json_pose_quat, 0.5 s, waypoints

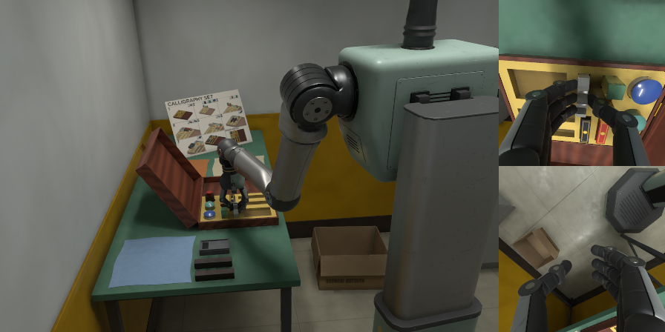R 470 -247 157, 0 0 -100, -77 64 0, 30, tips 0 -25 145, 23 23 147, 0 23 146, -23 23 146. L 565 335 63, 0 -6 -100, 17 98 -6, 11, tips 0 16 145, 23 -14 146, 0 -13 146, -23 -13 146. Base. Camera -769 545 858, 89 -18 -42, -22 -98 -4
{"right": {"position": [0.470, -0.247, 0.157], "rotation": [0.000, 0.422, -0.907, -0.002], "gripper": 0.030, "thumb": [0.000, -0.025, 0.145], "index": [0.023, 0.023, 0.147], "middle": [0.000, 0.023, 0.146], "ring": [-0.023, 0.023, 0.146]}, "left": {"position": [0.565, 0.335, 0.063], "rotation": [0.005, 0.087, 0.996, -0.030], "gripper": 0.011, "thumb": [0.000, 0.016, 0.145], "index": [0.023, -0.014, 0.146], "middle": [0.000, -0.013, 0.146], "ring": [-0.023, -0.013, 0.146]}, "base": [0.000, 0.000, 0.000]}

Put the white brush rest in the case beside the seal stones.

{"right": {"position": [0.470, -0.246, 0.158], "index": [0.023, 0.023, 0.146], "middle": [0.000, 0.023, 0.147], "ring": [-0.023, 0.022, 0.146]}, "left": {"position": [0.565, 0.335, 0.061], "gripper": 0.013, "thumb": [0.000, 0.017, 0.145], "index": [0.023, -0.015, 0.146], "middle": [0.000, -0.014, 0.147], "ring": [-0.023, -0.014, 0.146]}}
